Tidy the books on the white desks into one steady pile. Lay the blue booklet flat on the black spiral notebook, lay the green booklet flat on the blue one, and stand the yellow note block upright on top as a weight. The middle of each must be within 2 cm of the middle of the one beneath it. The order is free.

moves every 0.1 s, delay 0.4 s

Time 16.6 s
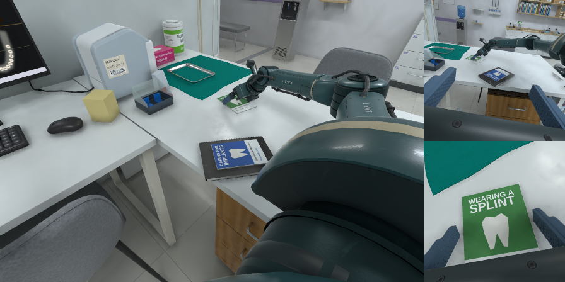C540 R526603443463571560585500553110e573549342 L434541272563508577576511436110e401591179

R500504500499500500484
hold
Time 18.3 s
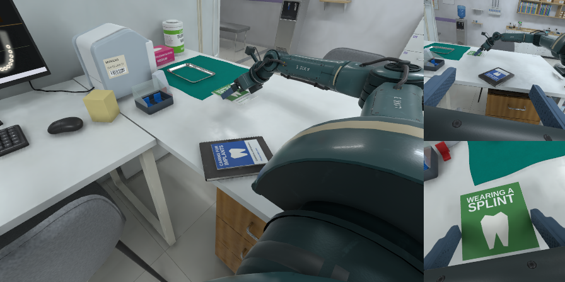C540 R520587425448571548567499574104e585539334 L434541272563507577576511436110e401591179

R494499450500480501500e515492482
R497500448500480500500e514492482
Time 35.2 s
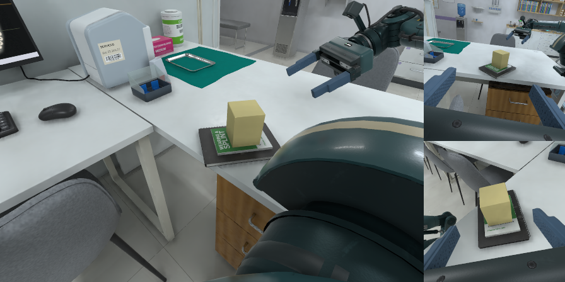C540 R553549363414550486484500599110e606518297 L434541272563508577576510436110e401591179

hold
hold
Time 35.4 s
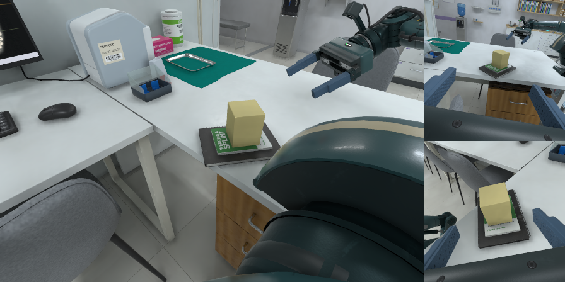C540 R553549363414550486484500599110e606518297 L434541272563508577576510436110e401591179

hold
hold
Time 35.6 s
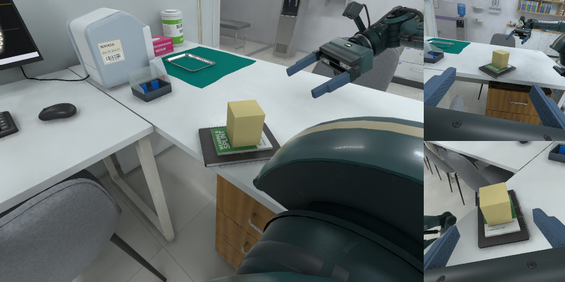C540 R553549363414550486484500599110e606518297 L434541272563508577576510436110e401591179

hold
hold
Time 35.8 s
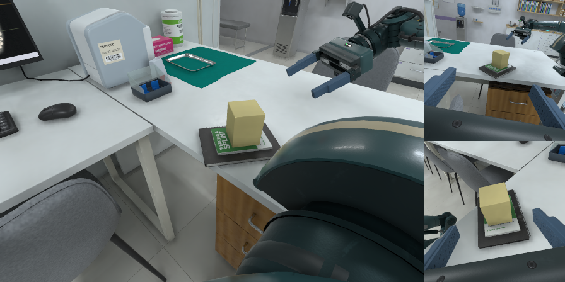C540 R553549363414550486484500599110e606518297 L434541272563508577576511436110e401591179

hold
hold
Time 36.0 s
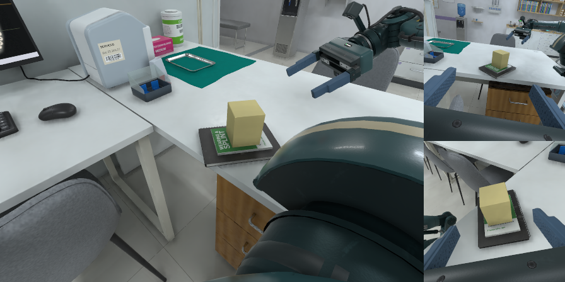C540 R553549363414550486484500599110e606518297 L434541272563508577576511436110e401591179

done
